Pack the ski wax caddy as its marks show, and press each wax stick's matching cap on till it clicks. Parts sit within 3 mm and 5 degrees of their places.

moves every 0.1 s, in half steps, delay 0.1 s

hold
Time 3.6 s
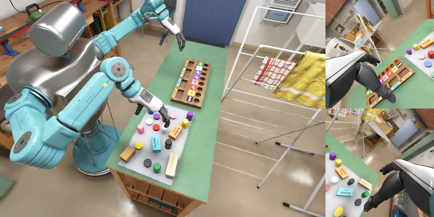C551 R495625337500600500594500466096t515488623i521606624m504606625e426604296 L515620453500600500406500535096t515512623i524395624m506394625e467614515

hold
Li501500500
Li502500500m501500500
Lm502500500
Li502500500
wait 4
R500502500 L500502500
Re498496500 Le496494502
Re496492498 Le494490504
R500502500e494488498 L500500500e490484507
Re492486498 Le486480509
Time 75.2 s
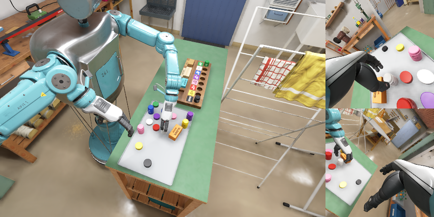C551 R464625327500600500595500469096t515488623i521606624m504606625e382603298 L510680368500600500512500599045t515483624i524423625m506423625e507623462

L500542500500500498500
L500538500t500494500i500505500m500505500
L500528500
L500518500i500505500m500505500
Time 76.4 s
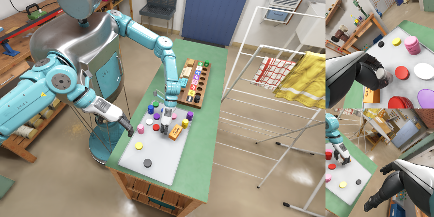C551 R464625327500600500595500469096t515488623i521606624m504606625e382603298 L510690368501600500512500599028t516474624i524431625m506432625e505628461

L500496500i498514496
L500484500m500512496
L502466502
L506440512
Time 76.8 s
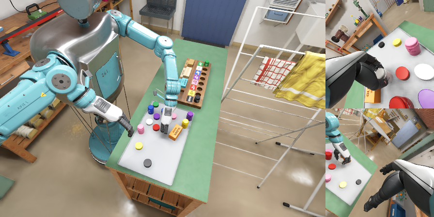C551 R464625327500600500595500469096t515488623i521606624m504606625e382603298 L510688368501600500512500599027t515474624i524431625m505432625e505628461

L514422526500498500500e523450530
L527424545500488500500
L535438561502478502500
L543458577500470502500
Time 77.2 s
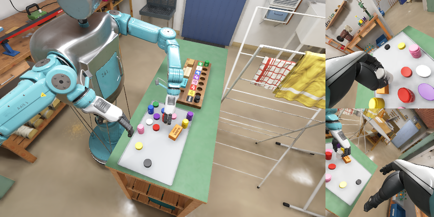C551 R464625327500600500595500469096t515488623i521606624m504606625e382603298 L514673375501600500506500600027t515474624i524431625m506432625e509619468

L550474587500466500500
L554488595500466500500
L554496595500468500500e500486590
L554500595500466502500
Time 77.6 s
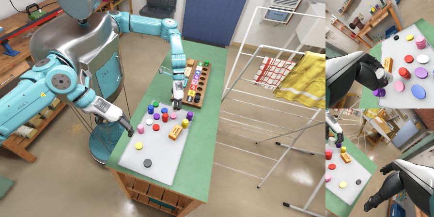C551 R464625327500600500595500469096t515488623i521606624m504606625e382603298 L525668393501600500482501598027t515474624i524431625m506432625e512614486

L554500595500466500500
L556500595500466500500
L556500595500466500500
L554500595500468502500e479492568
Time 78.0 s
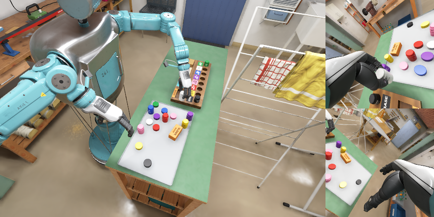C551 R464625327500600500595500469096t515488623i521606624m504606625e382603298 L537668413500600499458501591027t515474624i524431625m506432625e510613504

L554500595502470500500e477490564
L554498595502472500500e475490560
L554500595500472500500
L554500595500472500500
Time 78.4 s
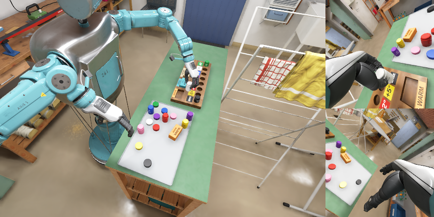C551 R464625327500600500595500469096t515488623i521606624m504606625e382603298 L548668434500600499439501580027t515474624i524431625m506432625e505612518

L554500595500474500500
L556500595500476500500
L556500595500476500500
L554500595502476500500e481494528
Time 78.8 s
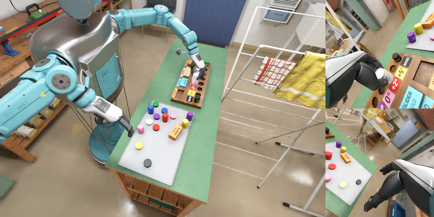C551 R464625327500600500595500469096t515488623i521606624m504606625e382603298 L560668454500600499426501567027t515474624i524431625m506432625e500612528

L554498595502474500500t501475492e482492524
L554498595500474500500e484496520
L554500595500474498500e486498516
L554502595500474498500
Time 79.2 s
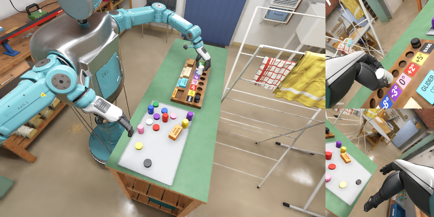C551 R464625327500600500595500469096t515488623i521606624m504606625e383603298 L572668477500600499413501550027t515474624i524431625m506432625e495611534

L554506595500474500500
L554516593500472500500
L552528589500470500500
L541544571500468500500
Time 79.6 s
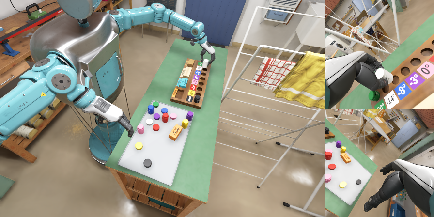C551 R464625327500600500595500469096t515488623i521606624m504606625e382603298 L584671496500600498405501531027t515474624i524431625m506432625e495613534

L529556551502468498500
L515554528502476498500
L506540512500484500500
L502520502500492500500
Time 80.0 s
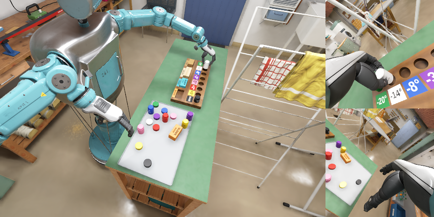C551 R464625327500600500595500469096t515488623i521606624m504606625e382603298 L588681503501600499401501515027t515474624i524431625m506432625e497616531

L500508500
hold
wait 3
L500500500
L500504500500500498500
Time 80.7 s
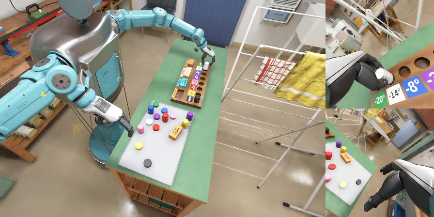C551 R464625327500600500595500469096t515488623i521606624m504606625e382603298 L588683504501600499401501512027t515474624i524431625m506432625e497617531

L500510500e504496498
L500510502
L500508500
L500510500
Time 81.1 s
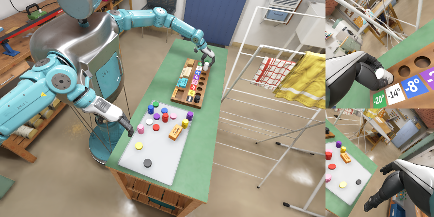C551 R464625327500600500595500469096t515488623i521606624m504606625e382603298 L588684504502600499401502512027t515474624i524431625m506432625e497617530

L500512500
L500510500
L500510500
L500510500
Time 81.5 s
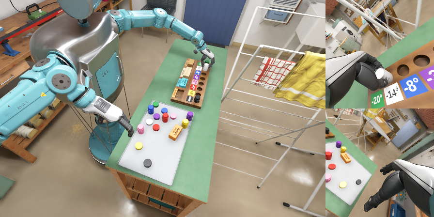C551 R464625327500600500595500469096t515488623i521606624m504606625e382603298 L588686504501600499401502512027t515474624i524431625m506432625e497618530

L500510500
L500510500
L500508500
hold
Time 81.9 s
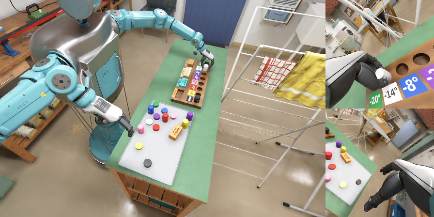C551 R464625327500600500595500469096t515488623i521606624m504606625e382603298 L588689504502600499401502512027t515474624i524431625m506432625e498619529

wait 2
Lt501487497i499507498m500506498
L498498500t500501500i500501500m500501500
Li500499500m500499500
Lt500501500i500498500m500498500
Lt500501500i500497500m500497500
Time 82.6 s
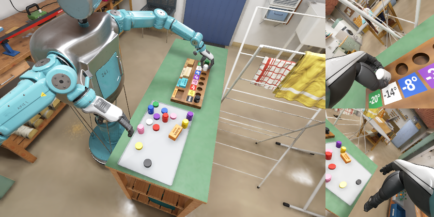C551 R464625327500600500595500469096t515488623i521606624m504606625e382603298 L588689504501600499401502512031t515477624i524430625m506431625e498619530

Lt500502500i500497500m500497500
Lt500505500i500496500m500495500
hold
Li500499500m501498500
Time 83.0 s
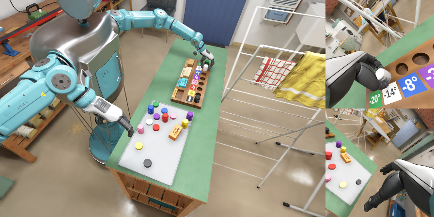C551 R464625327500600500595500469096t515488623i521606624m504606625e382603298 L588689504502600499401502512038t515479624i524426625m506427625e498619530

L500498500t501502500i500499500m501498500
L500484498t501502500i500498500m501498500
L498468496m500498500
L486446486
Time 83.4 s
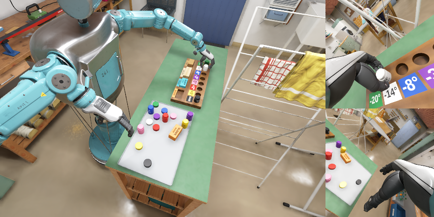C551 R464625327500600500595500469096t515488623i521606624m504606625e382603298 L588687504501600499401502512043t515482624i524424625m507424625e497618530

L471432471500502500500t500501500
L453438451500506500500
L439458433500508502500
L431478425500508502500
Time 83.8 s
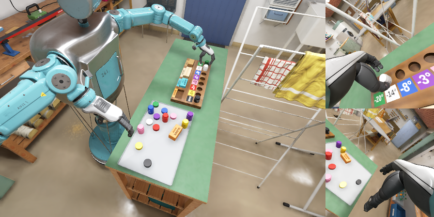C551 R464625327500600500595500469096t515488623i521606624m504606625e382603298 L582675498502600499401502514045t515483624i524423625m506423625e494613535

L426490421500510502500
L424498421500510502500e494496506
L424502419500508502500e502496498
L426500419500508500500e506498494
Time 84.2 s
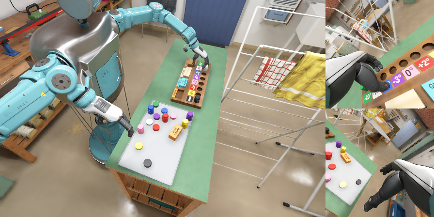C551 R464625327500600500595500469096t515488623i521606624m504606625e382603298 L567672482501600499402501520045t515483624i524423625m506423625e491612538

L426502421500508500500e510502490
L426500421500508502500
L424502421500508502500
L424502419500508502500
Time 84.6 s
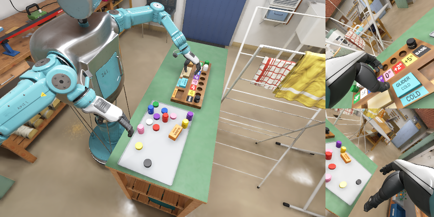C551 R464625327500600500595500469096t515488623i521606624m504606625e382603298 L551672465501600500403501526045t515483624i524423625m506423625e493612536

L426500421500508502500
L426498421500508502500e533504455
L424500421500508500500e535504447
L426500421500508500500e537508435
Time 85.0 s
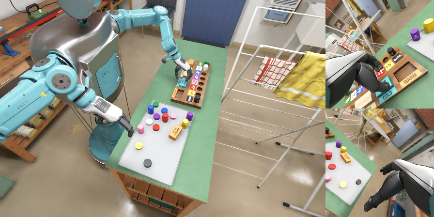C551 R464625327500600500595500469096t515488623i521606624m504606625e382603298 L535672448501600500405501531045t515483624i524423625m506423625e499614528

L426502421500510502500
L426502421500510502500
L426500421500510500500
L424500419500510500500e526512405
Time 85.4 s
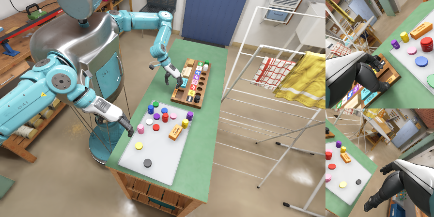C551 R464625327500600500595500469096t515488623i521606624m504606625e383603298 L517672429501600500408501538045t515483624i524423625m506423625e508618509

L424500419500508500500e522510398
L426502421500508500500e514514394
L427506423500508502500e504520394
L431514427500508502500e496522400
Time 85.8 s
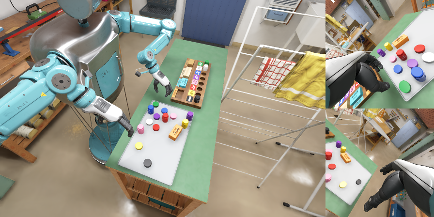C551 R464625327500600500595500469096t515488623i521606624m504606625e383603298 L503673415501600500410501543045t515483624i524423625m506423625e511620492

L439522437500508500500e490524414
L459530459500506500500e489522446
L480530478500506500500
L494520492
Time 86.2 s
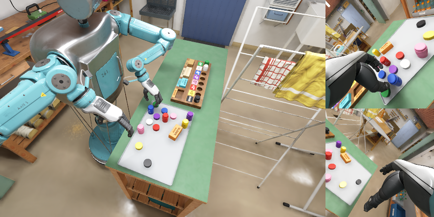C551 R464625327500600500595500469096t515488623i521606624m504606625e383603298 L491677402500600500412500548045t515483624i524423625m506423625e510624475

hold
L500500500
hold
hold
L500514502
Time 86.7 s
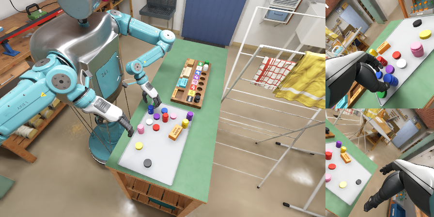C551 R464625327500600500595500469096t515488623i521606624m504606625e382603298 L490679401500600500413500549045t515483624i524423625m506423625e509626474

L500528504
L500538504
L500540502t500497500i500503500m500503500
L498536500t500495500i500505500m500505500
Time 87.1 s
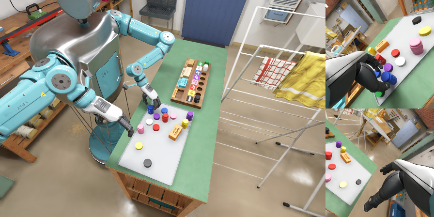C551 R464625327500600500595500469096t515488623i521606624m504606625e382603298 L490684401500600500413500549045t515483624i524423625m506423625e508629475

L500524500i500505500m500505500
L500512500t500496500i500505500m500505500
Lt500496500i500505500m500505500
Li500505500m500505500
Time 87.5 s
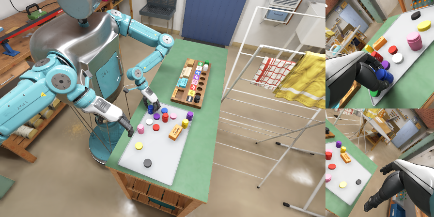C551 R464625327500600500595500469096t515488623i521606624m504606625e382603298 L490690401500600500413500549035t515479624i524428625m506429625e507632475

Lt500496500i500505500m500505500
Lt500499500i500501500m500501500
Lt501489498i499504499m500504498
Lt502479494i499509497m500508496
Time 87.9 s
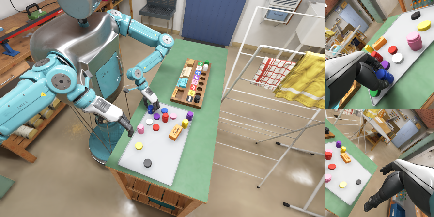C551 R464625327500600500595500469096t515488623i521606624m504606625e382603298 L490690401500600500413500549031t515478625i524431626m506432626e507632475

Lt502473491i498512496m499512495
Lt502475492i498513496
L500490500t502475492i498514496m499512495
L500474500
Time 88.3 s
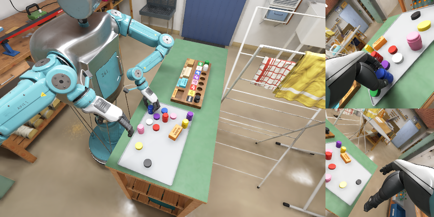C551 R464625327500600500595500469096t515488623i521606624m504606625e382603298 L490689401500600500413500549027t516475624i524431625m505433625e508632475

L506450506m500512496e512468506
L516426516e516452518
L535418529e519444544
L553428549500500502500e515446574
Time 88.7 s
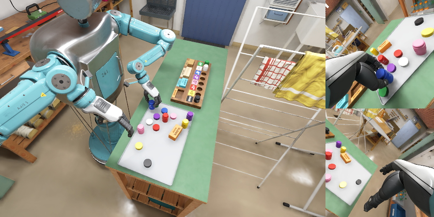C551 R464625327500600500595500469096t515488623i521606624m504606625e382603298 L494675405500600500413500549027t516475624i524432625m506433625e511623480

L567448565e508456598
L575470573e498470610
L579488577e486478612
L584496578e476484610
